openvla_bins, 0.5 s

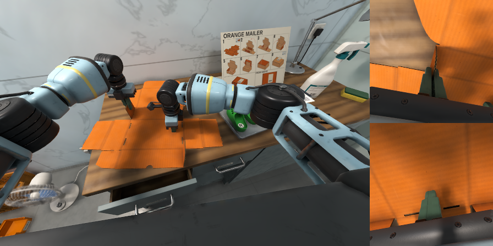R -53 30 583, 0 64 77, -4 -77 64, 0. L -278 -80 613, 1 66 75, 100 -2 1, 3. Base. Head -8 50. Camera 481, 0 -64 -77

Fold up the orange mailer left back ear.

128 128 128 128 128 128 0 127 137 113 192 127 129 2 128 128 128 128 128
